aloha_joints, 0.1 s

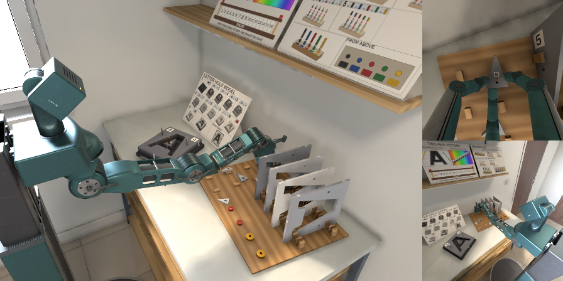R joints 5 71 40 27 -65 127, 794 -22 895, 33 -9 -94, -72 -66 -19, 25, tips 0 -18 154, 29 17 155, -10 6 154. Torso joints 484. Base. Camera 55 -792 1713, 42 72 -55, 87 -50 1
[0.083, 1.231, 0.707, 0.479, -1.135, 2.219, 0.17, 0.000, -0.018, 0.154, 0.029, 0.017, 0.155, -0.010, 0.006, 0.154, 0.484, 0.000, 0.000, 0.000]

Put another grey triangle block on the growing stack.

[0.081, 1.230, 0.748, 0.469, -1.172, 2.242, 0.07, 0.000, -0.012, 0.152, 0.021, 0.012, 0.153, -0.007, 0.004, 0.152, 0.484, 0.000, 0.000, 0.000]
